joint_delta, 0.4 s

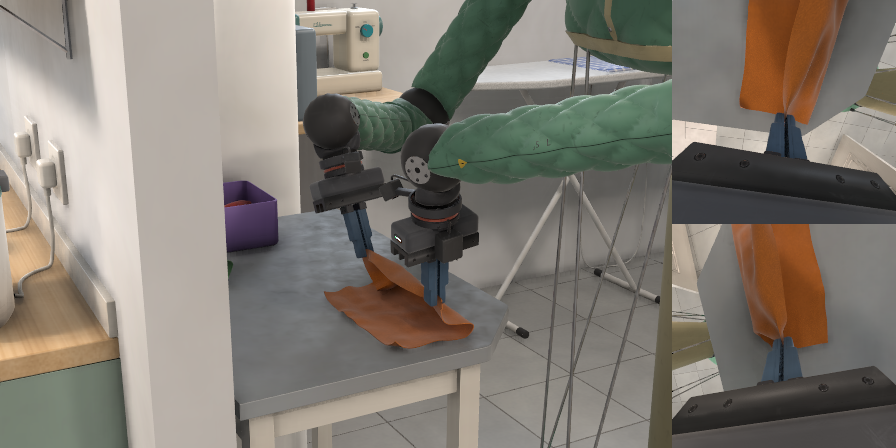R joints 26 20 -52 104 51 -91 -42, 593 64 71, -15 34 -93, 98 18 -9, 2. L joints 43 61 -77 115 68 -68 -26, 558 277 70, -9 -19 -98, -98 -18 12, 2. Torso joints 891. Base. Camera 1019 1442 560, -25 -92 -30, -96 27 -2

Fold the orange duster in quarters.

R517469514415554464485498 L511462503413604458435498
